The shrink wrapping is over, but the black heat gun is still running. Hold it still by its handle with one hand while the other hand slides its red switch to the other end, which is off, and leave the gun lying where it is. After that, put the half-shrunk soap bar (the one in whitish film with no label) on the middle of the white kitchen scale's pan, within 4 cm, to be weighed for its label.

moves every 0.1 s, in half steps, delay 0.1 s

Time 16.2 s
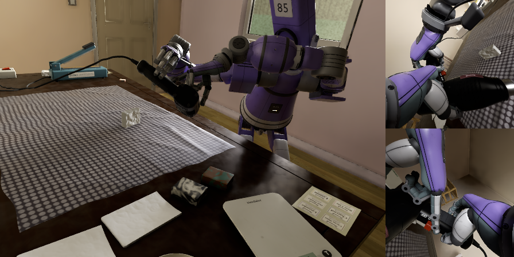C524 R480550445457564437523440423044t515517625i523577626m506576624r490543555e487571557 L506566450481591463596525514067t519493624i527359600m505465572r491467567e613530458

L516504496500498494500
L517504498500496494500
R501496501501498499500 L516504496
L516504496500498497500
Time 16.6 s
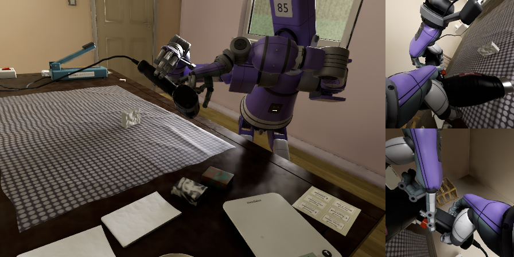C524 R480550445457564437524440423044t516517625i523577626m506575624r490543555e487571557 L509567449485592463596522515067t519493624i527357598m505465572r491467567e615529458

R501496501 L514504498500498494500
Rt504543483m499486498 L513502499500496494500
L511502498
L511502498500498497500
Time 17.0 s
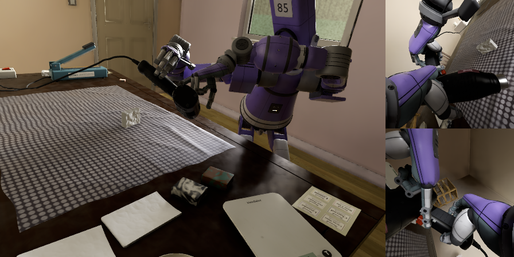C524 R480550445457564437524441423044t517517625i523577626m506575624r490543555e487570557 L512568449488592463597520517067t519493624i528357598m505465572r491467567e616528457

L511504498502498496500i499500500
Rt502542484 L511504498502498496500
L513504496500498497500
L514504498499496496500
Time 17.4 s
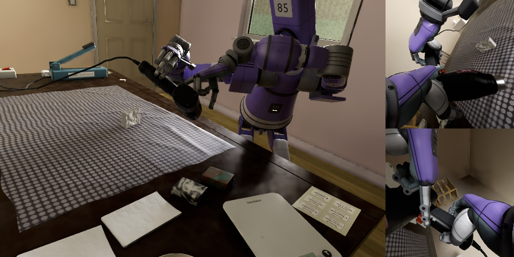C524 R480550445457565437524441423044t518517624i523578626m506575624r490543555e487571557 L514568448490592463597518517069t519493624i528355595m505465572r491467567e617528457

L511504498
hold
Rt498542484 L504504499501500499500
hold
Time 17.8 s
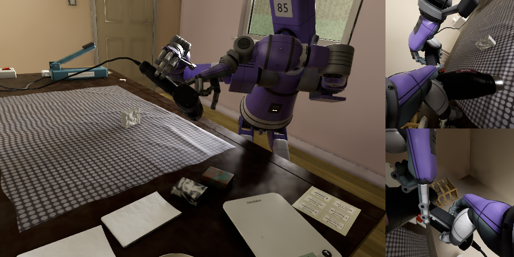C524 R480550445457565437524441423044t520517624i523578626m506575624r490543555e487571557 L515568448492592462597516519069t519493624i528353593m505465572r491467567e617527457

hold
hold
L494494508500502506500
Rt497542484i499480495m500487499 L491486519499504511500
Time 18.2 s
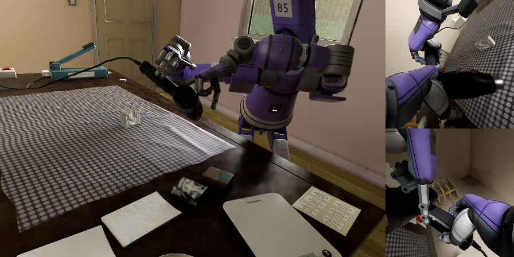C524 R480550445457565437524441423044t519517624i523578626m506575624r490543555e487571557 L515568448492592463597516518069t519493624i528353593m505465572r491467567e617527457

L518472535499506511500
Rm500485497 L553460541501504510500
Rm499483496 L581456535502500509500
R501496501 L591466520507496507500
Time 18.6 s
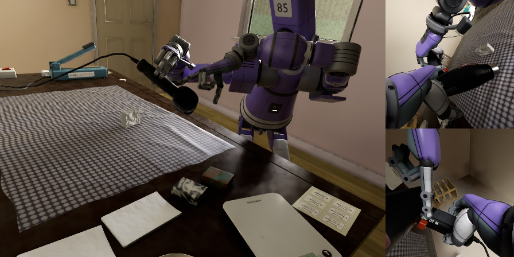C524 R480550445457564437524441423044t507519623i525576626m507578625r490543555e487571557 L521562455484591463596524516067t519493624i527358599m505465572r491467567e627523454

R486496505503504494500t511541485i498482495m498481496 L598478497511488503500
R467496511503510492500 L600490479514484498500
R441498521506518489500t511541485 L600496471516482496500
R422498528509522486500e500494506 L601496468516480496500
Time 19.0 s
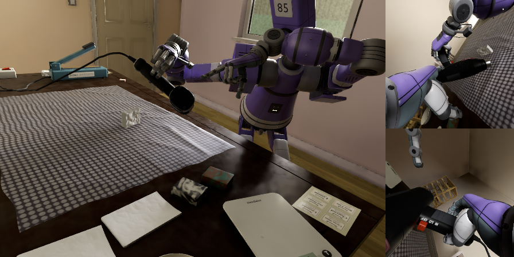C524 R474550446456567440518441422044t510518624i525577626m506577625r490543555e488571557 L542558454485594469594524526067t519493624i527358599m505465572r491467567e646522449

R406496534509526483500t511541485i497482496m499482497e497486500 L605496467516478494500
R402496535509528483500 L603496468516480494500
R401498534509530483500 L605498467516480496500
R402496532509530483500t510542484i498481495m499483497 L604496465516480496500
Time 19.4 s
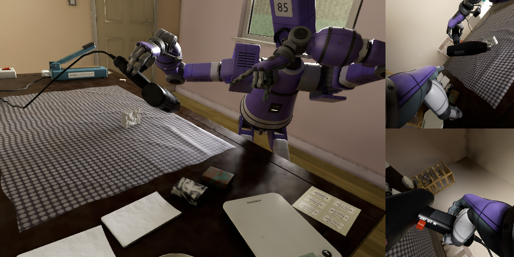C524 R454550454453575453497445416044t512518624i524577626m506577625r490543555e487568557 L564558447491597478589518542067t519493624i527358599m505465572r491467567e666523449

R404496534509528483500 L601498468516480496500
R399496535509528483500 L602498466514480495500e587510521
R399496535508530482500 L603498468514480495500e585508528
R401494534508530482500 L603496468516480496500
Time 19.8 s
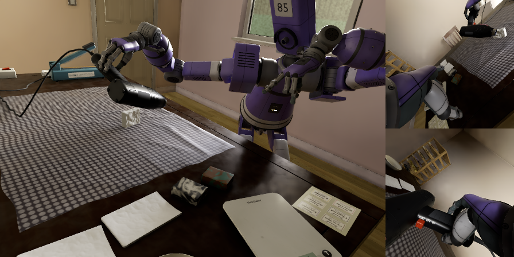C524 R432551461453583468474453416044t514518624i524577626m506577625r490543555e485564552 L586557440496599488582510556067t519493624i527358599m505465572r491467567e685526453

R401496534509528483500 L598498468516480496500
R402496532508528485500 L588498471514482495500
R399496532508530485500 L567496479510488496500
R401500531508528485500 L546498485506492497500
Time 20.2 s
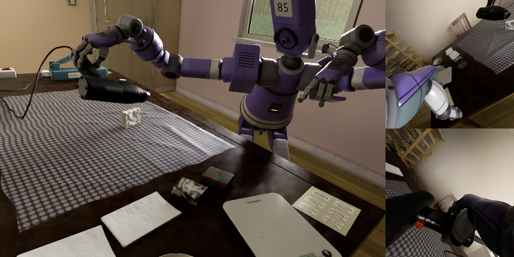C524 R411551469458589483452462421044t514518624i524577626m506576625r490543555e482556542 L606557435499600498574502568067t519493624i527358599m505465572r491467567e698530459

R410514528509526489500t509543484i497480495m499484498 L522500491
R420532525510524496500 L506500497501498499500
R437554520513520502500
R454570512512514508500
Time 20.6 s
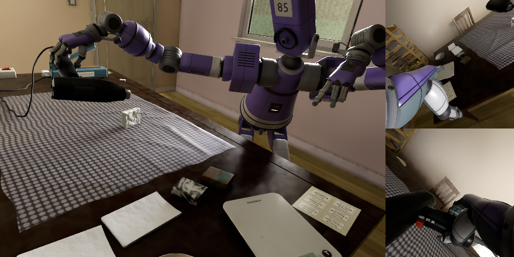C524 R392557475461592498436471429044t516517624i523578626m506576625r490543555e481550532 L610557433500600500572500570067t519493624i527358599m505465572r491467567e699531460

R469578507512508510500 L501500501
R474580504512506513500m500487498
R482570501509504510500
R486562499505502506500
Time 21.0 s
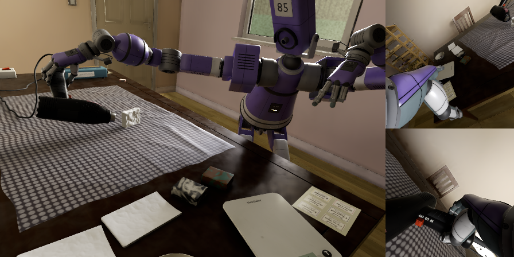C524 R385574477452587510434472430044t518517624i523578626m506575625r490543555e481553533 L610557433500600500572500570067t519493624i527358599m505465572r491467567e699531460

R489546499t504543484
R493534498
R496530498t503542484m499485497
R496530496
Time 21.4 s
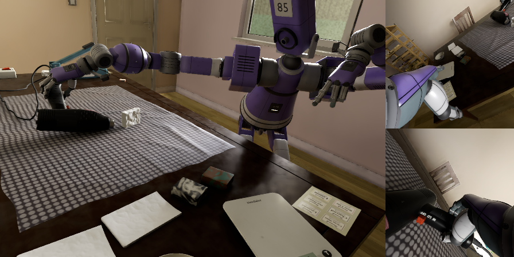C524 R382584477451586512434472430044t517519624i523578626m506577626r490543555e481553532 L610557433500600500572500570067t519493624i527358599m505465572r491467567e699531460

R494530497
R494530497m500482496
R493532498
R494532497
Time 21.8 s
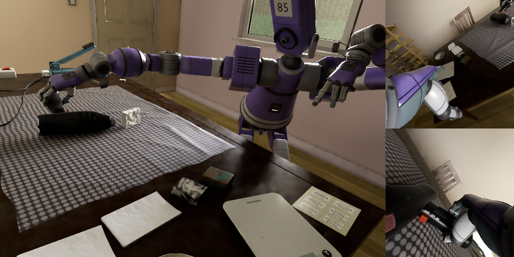C524 R380591476451587512434472430044t515520624i523579626m506578627r490543555e481554529 L610557433500600500572500570067t519493624i527358599m505465572r491467567e699531460

R494532497t505539485m499480494
R494530497
R493530495
R492532497
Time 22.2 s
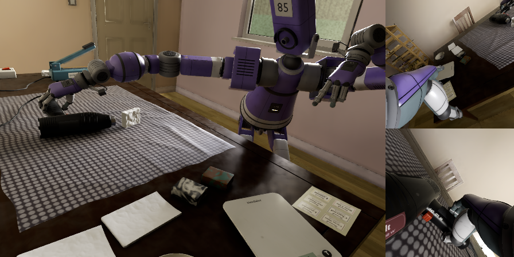C524 R379598476451587511434472430044t516520624i523579625m505578627r490543555e481554525 L610557433500600500572500570067t519493624i527358599m505465572r491467567e699531460

R493532498
R494530497
R497518497 L499500499
R500508497
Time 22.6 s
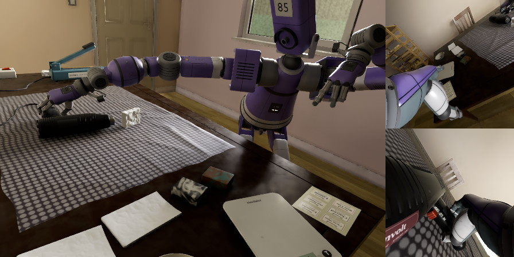C524 R378604475451587510434471430044t518519624i522579625m505577627r490543555e481556521 L610557433500600500572500570067t519493624i527358599m505465572r491467567e699531460

Rt501540485i500478496
hold
R500504497503502503500t500531491i500484498m501486496
Rt500511498i500494500m500495499
Rt500499500i499500500m499500500
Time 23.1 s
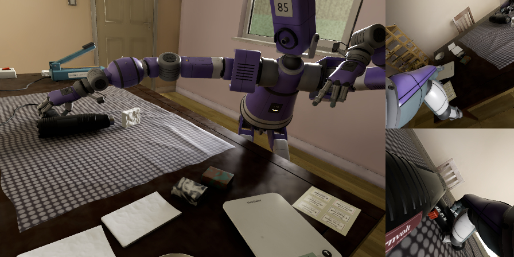C524 R378604475450586510434469431044t518519624i523579625m506577627r490543555e481556522 L610557433500600500572500570067t519493624i527358599m505465572r491467567e699531460

Rt500499500i499501500m499501500
Rt501499500i500502500m500502500
Rt501498500i500502500m500502499
Rt501493500i500505500m500505499r500499502 L500500500
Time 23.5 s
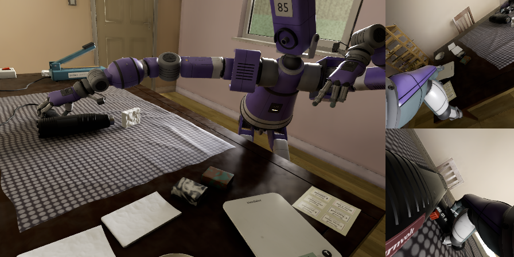C524 R378604475450586511434470431048t517518624i522582625m505580628r490543555e481556521 L610557433500600500572500570067t519493624i527358599m505465572r491467567e699531460

Rt500486500i501511500m501508498r500499505
Rt499485500i501509500m501506499r500498508
Rt499486500i501504500m501503499r500498506
Rt499488500i501498500r500499505
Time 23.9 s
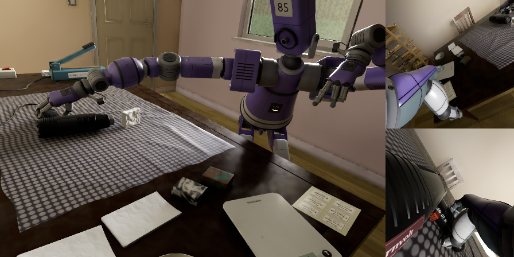C524 R378604475450586511434471431064t515510624i523591625m506587626r490541562e481556521 L610557433500600500572500570067t519493624i527358599m505465572r491467567e699531460

Ri501496501m501499500r500500503
Ri501495500
Rt502493500m500499500
Rt503494500r500500501
